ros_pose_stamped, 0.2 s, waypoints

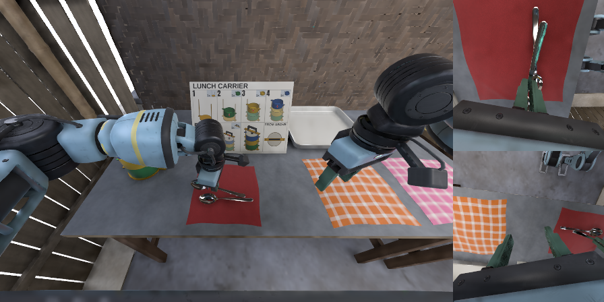R 389 -244 1014, 1 0 -100, -34 94 0, 61. L 461 39 868, 1 0 -100, -97 24 -1, 6. Base. Head 0 46. Camera 197 0 1306, 70 0 -72, 0 -100 0
right_pose: {position: {x: 0.3894, y: -0.2439, z: 1.0136}, orientation: {x: -0.174, y: 0.985, z: -0.001, w: 0.003}}
right_gripper: {position: 0.0606}
left_pose: {position: {x: 0.4607, y: 0.0385, z: 0.8681}, orientation: {x: -0.617, y: 0.787, z: -0.003, w: 0.001}}
left_gripper: {position: 0.0056}
base: {forward: 0.0000, left: 0.0000, turn_left: 0.000}
head: {pan: 0.001, tilt: 0.799}

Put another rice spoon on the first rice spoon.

right_pose: {position: {x: 0.3894, y: -0.2439, z: 1.0135}, orientation: {x: -0.174, y: 0.985, z: -0.001, w: 0.003}}
left_pose: {position: {x: 0.4538, y: 0.0255, z: 0.8661}, orientation: {x: -0.670, y: 0.742, z: -0.003, w: 0.001}}
left_gripper: {position: 0.0000}
base: {forward: 0.0003, left: 0.0002, turn_left: 0.000}
